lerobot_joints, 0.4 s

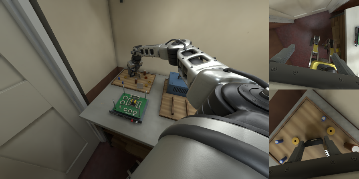R joints 90 50 -111 47 -77 55 5, 602 -492 51, 34 -5 -94, -15 -99 0, 58. L joints 155 50 -111 116 -41 101 -117, 282 192 366, 0 0 -100, 0 -100 0, 110. Torso joints 349. Base. Head -42 42. Camera 102 -56 450, 55 -50 -67, -67 -74 0
{"right_j1.pos": 90.1, "right_j2.pos": 50.3, "right_j3.pos": -110.8, "right_j4.pos": 47.5, "right_j5.pos": -77.2, "right_j6.pos": 55.0, "right_j7.pos": 4.5, "right_grip.pos": 53, "left_j1.pos": 154.5, "left_j2.pos": 49.6, "left_j3.pos": -110.7, "left_j4.pos": 116.1, "left_j5.pos": -41.0, "left_j6.pos": 100.6, "left_j7.pos": -116.5, "left_grip.pos": 100, "t1.pos": 349.4, "forward.pos": 0.0, "left.pos": 0.0, "turn_left.pos": 0.0, "pan.pos": -42.4, "tilt.pos": 41.8}

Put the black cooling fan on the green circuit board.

{"right_j1.pos": 90.1, "right_j2.pos": 50.2, "right_j3.pos": -110.7, "right_j4.pos": 47.4, "right_j5.pos": -77.2, "right_j6.pos": 55.0, "right_j7.pos": 4.5, "right_grip.pos": 39, "left_j1.pos": 154.5, "left_j2.pos": 49.6, "left_j3.pos": -110.7, "left_j4.pos": 116.1, "left_j5.pos": -41.0, "left_j6.pos": 100.6, "left_j7.pos": -116.5, "left_grip.pos": 100, "t1.pos": 349.4, "forward.pos": 0.0, "left.pos": 0.0, "turn_left.pos": 0.0, "pan.pos": -42.4, "tilt.pos": 41.8}
